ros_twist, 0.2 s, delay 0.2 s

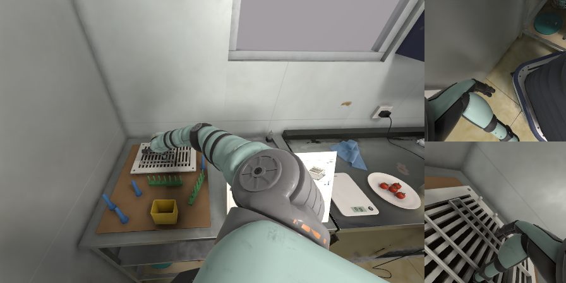R 575 -496 843, 1 -1 -100, 57 -82 1, 71, tips 13 -3 105, 18 78 105, 3 83 105. L 86 276 537, -56 -40 -73, -67 -29 68, 81, tips 13 10 103, 18 -89 104, 3 -90 105. Base. Head -59 40. Camera 50 -72 1496, 38 -65 -66, -86 -52 3

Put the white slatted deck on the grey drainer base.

right_twist: {linear: {x: 0.003, y: -0.005, z: 0.191}, angular: {x: 0.00, y: 0.00, z: 0.00}}
right_gripper: {position: 0.054}
right_thumb: {thumb_x: 0.003, thumb_y: 0.011, thumb_z: -0.003}
right_index: {index_x: -0.003, index_y: -0.009, index_z: -0.001}
right_middle: {middle_x: 0.000, middle_y: 0.006, middle_z: -0.002}
left_twist: {linear: {x: 0.001, y: -0.002, z: 0.002}, angular: {x: 0.00, y: 0.00, z: 0.00}}
left_gripper: {position: 0.081}
left_thumb: {thumb_x: 0.000, thumb_y: 0.000, thumb_z: 0.000}
left_index: {index_x: 0.000, index_y: 0.000, index_z: 0.000}
left_middle: {middle_x: 0.000, middle_y: 0.000, middle_z: 0.000}
cmd_vel: {linear: {x: 0.000, y: 0.000}, angular: {z: 0.00}}
head: {pan: 0.00, tilt: 0.00}
